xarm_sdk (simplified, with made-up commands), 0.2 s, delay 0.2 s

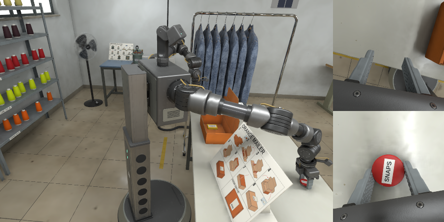R 604 -587 15, 22 -9 -97, -37 -93 0, 50. L 455 248 150, 24 -10 -97, -38 -92 0, 49. Base. Camera -345 -1034 795, 34 82 -45, 93 -37 2
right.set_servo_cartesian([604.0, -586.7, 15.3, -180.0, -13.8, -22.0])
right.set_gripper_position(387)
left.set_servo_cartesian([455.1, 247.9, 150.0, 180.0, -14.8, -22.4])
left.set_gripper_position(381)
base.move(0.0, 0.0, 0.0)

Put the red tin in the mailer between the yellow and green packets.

right.set_servo_cartesian([603.9, -586.0, 34.5, -180.0, -13.9, -22.1])
right.set_gripper_position(316)
